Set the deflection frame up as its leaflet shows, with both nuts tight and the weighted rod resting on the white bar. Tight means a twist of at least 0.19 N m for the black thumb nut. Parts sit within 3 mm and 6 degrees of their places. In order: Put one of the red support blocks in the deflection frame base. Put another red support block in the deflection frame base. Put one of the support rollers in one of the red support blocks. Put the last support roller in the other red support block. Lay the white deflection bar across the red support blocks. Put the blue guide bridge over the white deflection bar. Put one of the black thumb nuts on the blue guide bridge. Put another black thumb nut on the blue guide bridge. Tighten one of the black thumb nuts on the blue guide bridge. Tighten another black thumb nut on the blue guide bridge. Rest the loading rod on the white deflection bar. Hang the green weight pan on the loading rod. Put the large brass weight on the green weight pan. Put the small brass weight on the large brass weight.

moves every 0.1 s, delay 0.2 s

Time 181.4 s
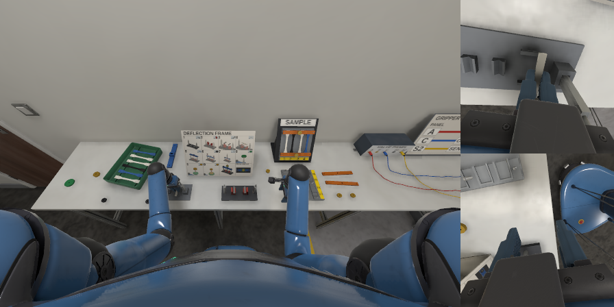C554 R569695325500600500499500400054e555655248 L424716342514599500599486499009e440653266 E500554

L500474479
L502477465500501500500
L509486456500504500500
L517495455500508501500
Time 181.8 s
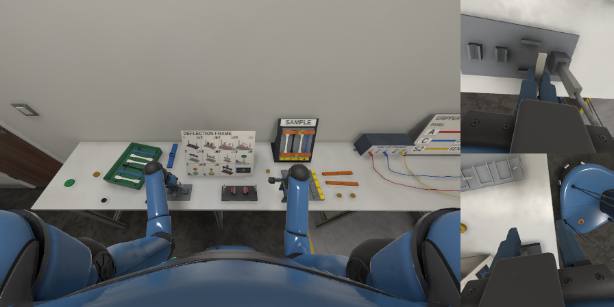C554 R569695325500600500499500400054e555655248 L425706333514599501599486498009e443654258 E500554

L527500465500514501500
L535501478500518501500
L538500489500518501500
L537500494500518501500
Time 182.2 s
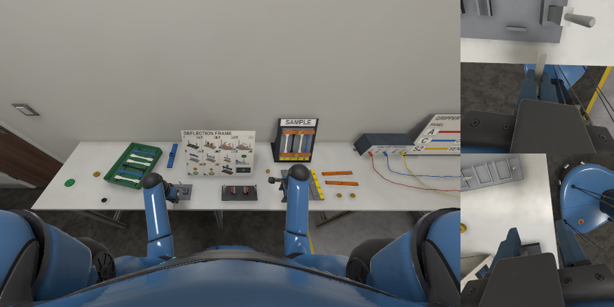C554 R569695325500600500499500400054e555655249 L433704320512599499598488482009e448655243 E500554

L537501496500519500500
L538500498500519500500
L538500499500519500500
L538500499500519500500
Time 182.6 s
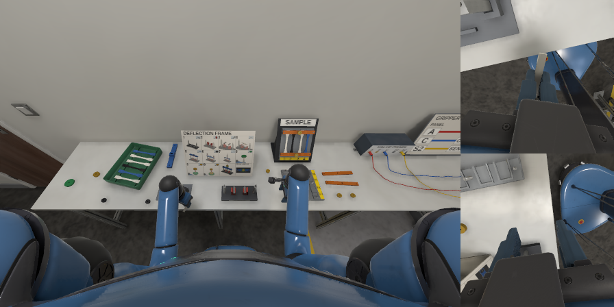C554 R569695325500600500499500400054e555655248 L452705316509600496587490452009e447655239 E500554

L538500499500518500500
L538500500500518500500
L538500500499519499500
L538499500499519499500
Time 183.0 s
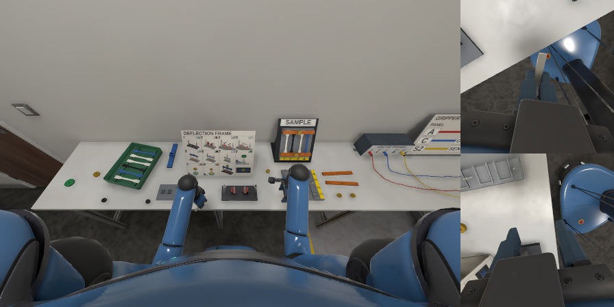C554 R569695325500600500499500400054e555655248 L467705316506600494573491432009e446655243 E500554

L538499500499518499500
L538500499499519499500
L538500500499519499500
L537499502499518499500
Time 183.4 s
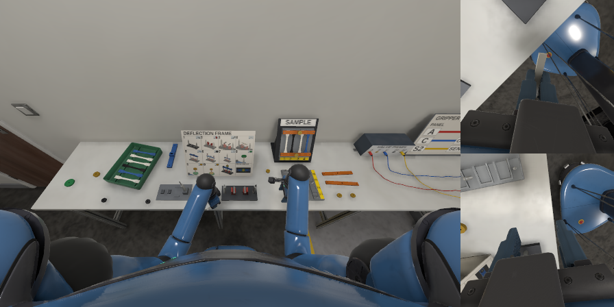C554 R569695325500600500499500400054e555655248 L486705315504599490546490412009e449655250 E500554

L537499507499518499500
L537500513499518499500
L536500523499518499500
L533499532499516499500
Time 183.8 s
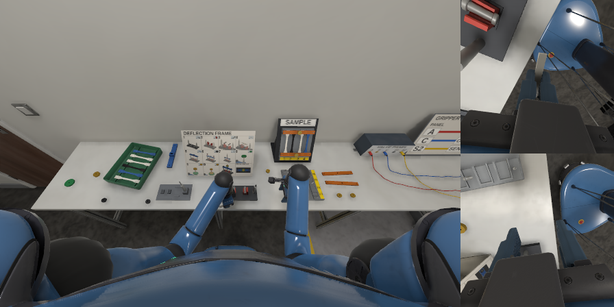C554 R569695325500600500499500400054e555655249 L503705318502599488520488403009e457654260 E500554

L524499539499512499500
L515500540500507499500
L507503531500503500500
L502505520501501500500
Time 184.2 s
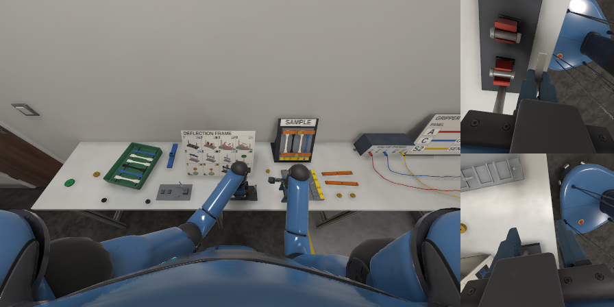C554 R569695325500600500499500400054e555655248 L514705334500599486501486401009e468647277 E500554

L499504509
hold
hold
hold
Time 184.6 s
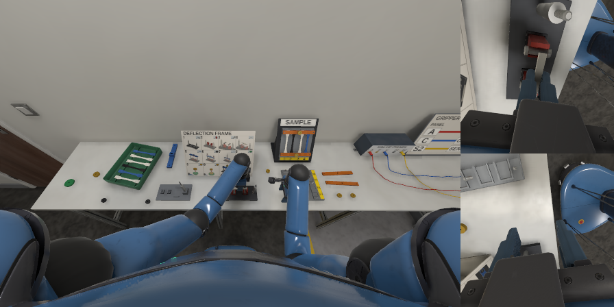C554 R569695325500600500499500400054e555655248 L515707339500599486500486401009e470645281 E500554

hold
L500501501
L500502501
L500503500
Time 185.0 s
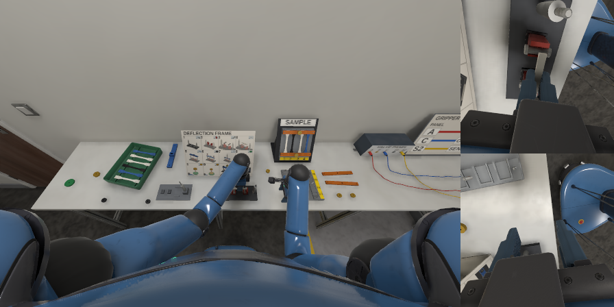C554 R569695325500600500499500400054e555655248 L514707339500599486500486401009e470645281 E500554

L500504499
L500505499
L500505500
L500504501
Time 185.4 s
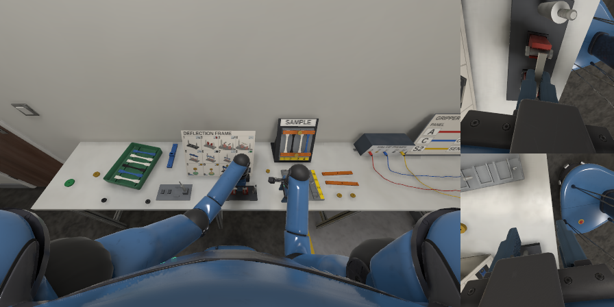C554 R569695325500600500499500400054e555655248 L515709339500599486500486401009e470645281 E500554

L500503500
L500503500
L500504499
L500503500
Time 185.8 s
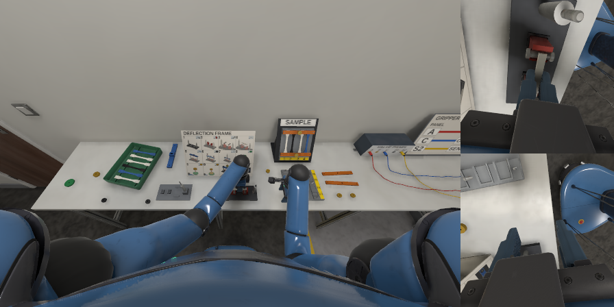C554 R569695325500600500499500400054e555655248 L515710340500599486500486401009e471645281 E500554

L500502500
L500502500
L500503500500500500515
hold
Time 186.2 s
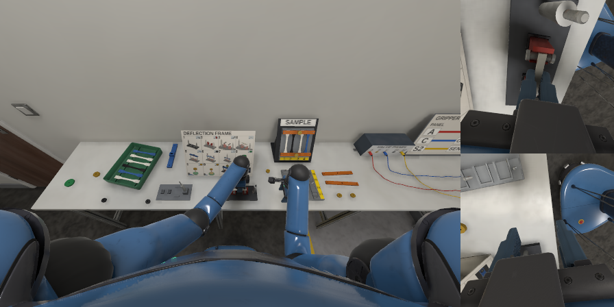C554 R569695325500600500499500400054e555655248 L515712340500599486500486401009e471645281 E500554

hold
hold
hold
hold
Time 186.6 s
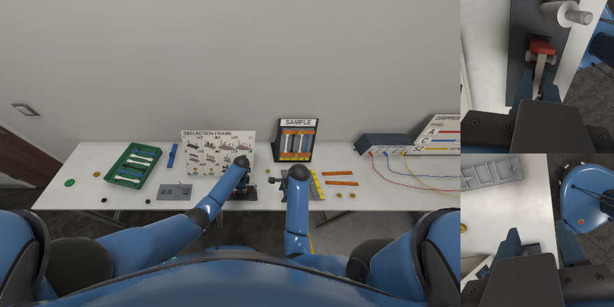C554 R569695325500600500499500400054e555655248 L515712340500599486500486401024e471644282 E500554

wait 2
R494495505502500500500 L498489498
R488490510504500500500 L495480494500498500500
R482485514505500500500 L485484483501492501500
R479482518506500500500 L474491471502486502500
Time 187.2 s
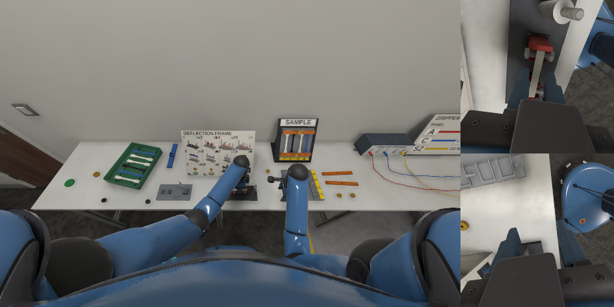C554 R565692328500600504499504400054e555655249 L513707338500599487503487401024e469646280 E500554

R478481518507500500500 L468496464502483502500
R479482516507500501500 L466498462502482502500
R484486513505500501500 L465499462502482502500
R489491510503500500500 L466500462502482502500
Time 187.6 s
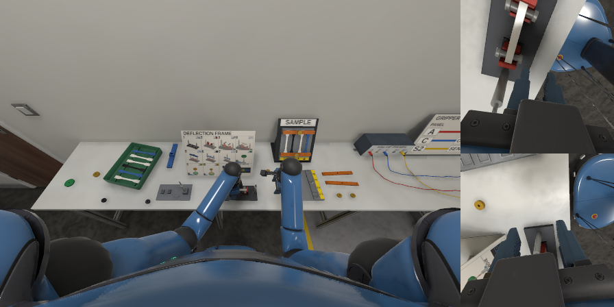C554 R556684336500599513499513401054e555655253 L499705322500600491529491405024e458653263 E500554

R494495506502500500500 L467501462502482502500
L467500463501482502500
L469500465501483502500
L473500469502486501500
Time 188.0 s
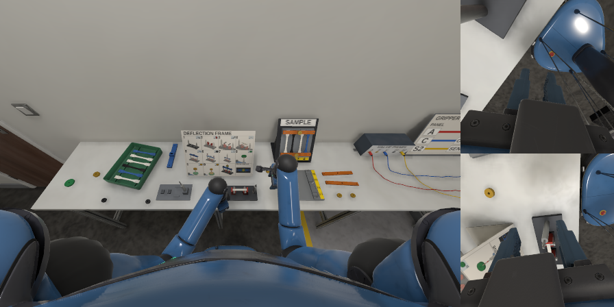C554 R554682338500599516499516401054e555655254 L484705306500600494554495416024e445655243 E500554

L479500476501489501500
L485501484500492501500
L493501492500496500500
L498500498
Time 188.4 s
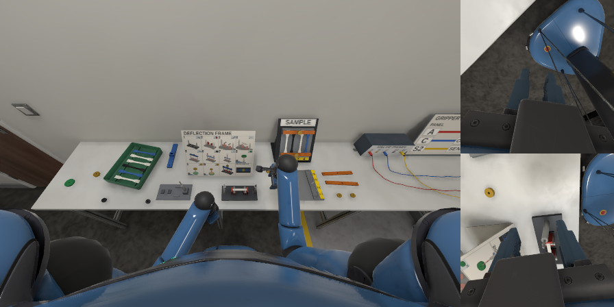C554 R554682338500599516499516401054e555655255 L476705297500600496566497425024e438653230 E500554

hold
hold
hold
B501504500
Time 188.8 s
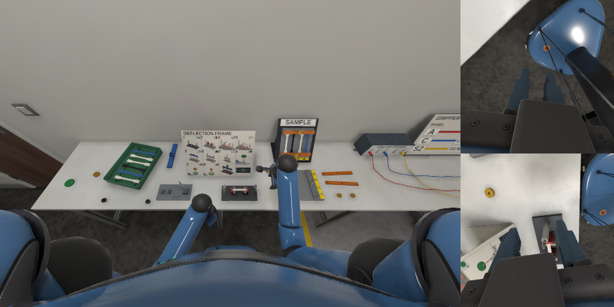C554 R554683338500599516499516401054e555655254 L475705296500600496566497425024e438653228 E500554

B503510500
B504517500
L497500501500500500500 B506523500
B508530501
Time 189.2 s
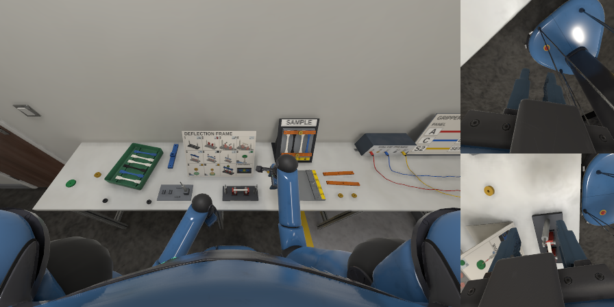C554 R553683338500599516499516401054e553655255 L474705297500600496566497425024e436653229 E500554

B510536501
B511542500
B512547500
B513551500
